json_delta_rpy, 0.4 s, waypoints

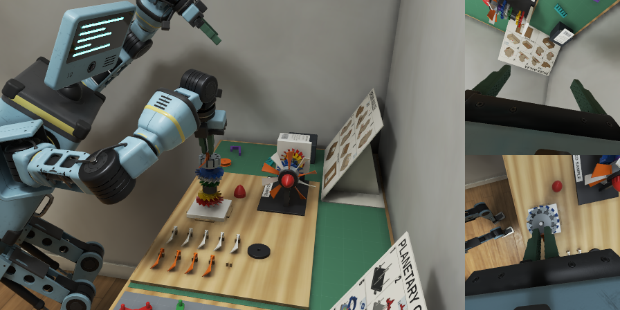R 562 -247 1013, 12 33 -94, 96 -30 2, 8. L 603 48 1267, 71 0 -71, 0 100 0, 110. Base. Camera 493 -1432 1503, 11 91 -39, 99 -11 2

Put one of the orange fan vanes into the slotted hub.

{"right": {"position": {"x": -0.2, "y": -0.5, "z": -9.1}, "rotation": {"roll": 0.0, "pitch": 0.0, "yaw": -1.0}, "grip": 0.00}, "base": {"forward": 0.2, "left": 0.1, "turn_left": 0.0}}
